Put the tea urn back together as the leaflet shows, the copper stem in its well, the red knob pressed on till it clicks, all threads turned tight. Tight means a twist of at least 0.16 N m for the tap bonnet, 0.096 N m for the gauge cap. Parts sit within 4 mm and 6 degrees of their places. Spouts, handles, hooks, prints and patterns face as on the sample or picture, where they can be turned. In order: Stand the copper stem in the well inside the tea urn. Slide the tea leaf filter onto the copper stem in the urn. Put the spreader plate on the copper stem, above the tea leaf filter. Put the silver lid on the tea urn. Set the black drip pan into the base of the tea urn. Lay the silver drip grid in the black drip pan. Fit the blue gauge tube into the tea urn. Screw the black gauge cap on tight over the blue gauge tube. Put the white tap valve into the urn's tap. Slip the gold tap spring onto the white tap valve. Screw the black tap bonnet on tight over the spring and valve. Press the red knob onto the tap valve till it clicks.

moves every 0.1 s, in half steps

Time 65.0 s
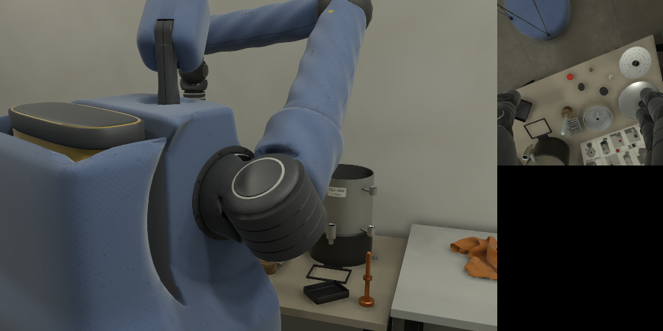C515 R463598626500600501430500572152t500408677i515590678m485590678e552495564

R500498498
R500496498
R498490498e502494500
R498480498e502484500
R498472498e502476502
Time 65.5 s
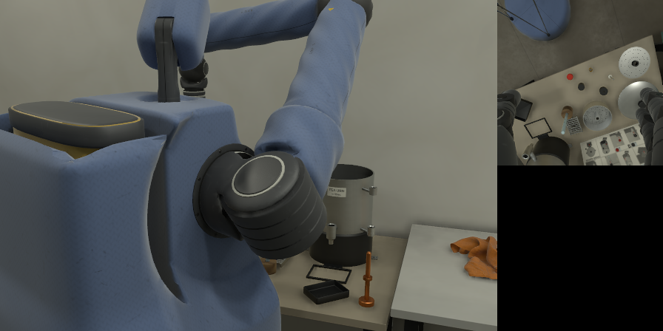C515 R463596627500600500430500572152t500408677i515590678m485590678e552494564

R499466496e504470501
R499458496e504464501
R500452498e502458500
R498446498e500454498
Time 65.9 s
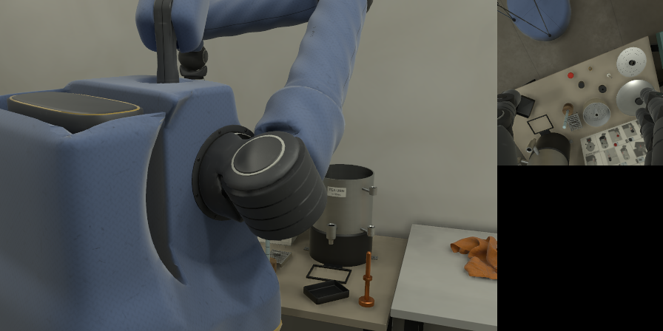C515 R463587626500600500430500572152t500408677i515590678m485590678e552485564

R498448498e500454498
R500450498e502458500
R500456498e502460500
R500460498e502462502
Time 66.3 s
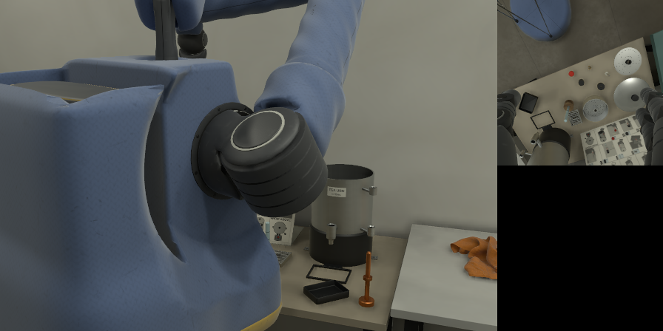C515 R463577626500600500430500572152t500408677i515590678m485590678e552475564

R498460498e502462502
R498456498e502462502
R498456498e502462502
R500456498e502460500
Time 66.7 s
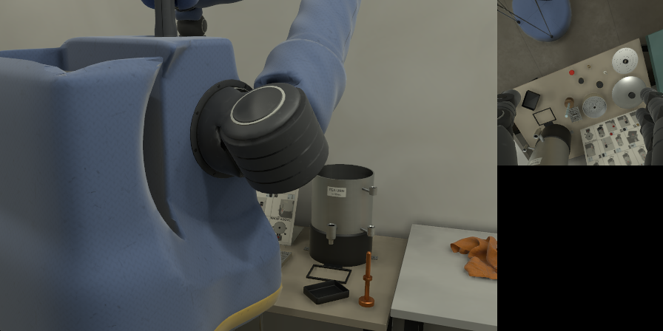C515 R463568627500600500430500572152t500408677i515590678m485590678e552467564

R500458498e502460500
R499458496e504462501
R497456496e504460501
R498454498e502458500
